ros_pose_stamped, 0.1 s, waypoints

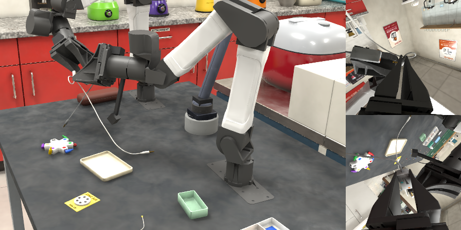R 312 -100 1015, -7 84 -54, -73 33 60, 22. L 358 -26 1041, 71 -71 -1, 63 62 47, 7. Camera 598 1056 1392, -40 -83 -38, -91 42 2
right_pose: {position: {x: 0.3122, y: -0.1004, z: 1.0152}, orientation: {x: -0.363, y: 0.800, z: 0.450, w: 0.162}}
right_gripper: {position: 0.0222}
left_pose: {position: {x: 0.3583, y: -0.0263, z: 1.0412}, orientation: {x: 0.423, y: 0.573, z: -0.105, w: 0.694}}
left_gripper: {position: 0.0065}

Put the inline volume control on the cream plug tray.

right_pose: {position: {x: 0.3125, y: -0.1006, z: 1.0151}, orientation: {x: -0.363, y: 0.801, z: 0.448, w: 0.162}}
right_gripper: {position: 0.0123}
left_pose: {position: {x: 0.3524, y: -0.0335, z: 1.0371}, orientation: {x: 0.425, y: 0.571, z: -0.111, w: 0.694}}
left_gripper: {position: 0.0000}
